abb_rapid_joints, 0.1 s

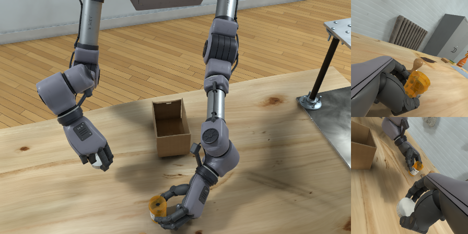R joints 21 16 110 36 -98 -23, 535 -283 77, 0 -2 -100, 80 60 -1, 39, tips 14 21 124, 23 75 125, 5 75 125, -12 41 57, -27 38 53. L joints 53 -18 28 53 -39 -2, 699 -137 32, -7 -88 -46, -100 8 -1, 34, tips 15 -23 124, 23 -72 125, 5 -71 125, -12 -41 58, -27 -39 53. Torso joints 362. Base. Camera 1100 -171 793, -68 13 -72, 19 98 0
T_ROB_R: MoveAbsJ [21.5,15.8,110.2,36.3,-97.7,-23.1], vmax, fine, tool0;
T_ROB_R: g_MoveTo 38.9;
T_ROB_R: Set_thumb [13.7,20.7,124.2];
T_ROB_R: Set_index [23.0,74.6,125.3];
T_ROB_R: Set_middle [5.0,74.5,124.7];
T_ROB_R: Set_ring [-11.6,40.8,57.3];
T_ROB_R: Set_little [-27.3,38.4,52.8];
T_ROB_L: MoveAbsJ [53.2,-18.5,28.1,53.4,-39.4,-2.1], vmax, fine, tool0;
T_ROB_L: g_MoveTo 33.6;
T_ROB_L: Set_thumb [15.5,-22.9,124.3];
T_ROB_L: Set_index [22.7,-71.5,125.3];
T_ROB_L: Set_middle [5.0,-71.4,124.7];
T_ROB_L: Set_ring [-11.6,-41.3,57.7];
T_ROB_L: Set_little [-27.4,-38.8,53.1];
Set_torso [361.8];
Set_base [0.0,0.0,0.0];

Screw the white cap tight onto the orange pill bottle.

T_ROB_R: MoveAbsJ [30.9,11.3,103.8,37.1,-105.3,-30.7], vmax, fine, tool0;
T_ROB_R: g_MoveTo 24.2;
T_ROB_R: Set_thumb [19.4,62.5,108.0];
T_ROB_R: Set_index [21.0,52.1,119.2];
T_ROB_R: Set_middle [5.0,53.8,117.6];
T_ROB_R: Set_ring [-11.5,41.1,56.8];
T_ROB_R: Set_little [-27.2,38.8,52.0];
T_ROB_L: MoveAbsJ [52.9,-18.5,28.3,53.0,-39.5,-1.8], vmax, fine, tool0;
T_ROB_L: g_MoveTo 18.7;
T_ROB_L: Set_thumb [20.1,-64.0,107.1];
T_ROB_L: Set_index [20.8,-49.6,119.1];
T_ROB_L: Set_middle [5.0,-50.6,117.0];
T_ROB_L: Set_ring [-11.6,-42.2,55.9];
T_ROB_L: Set_little [-27.4,-39.7,51.4];
Set_base [-0.1,-0.1,0.0];
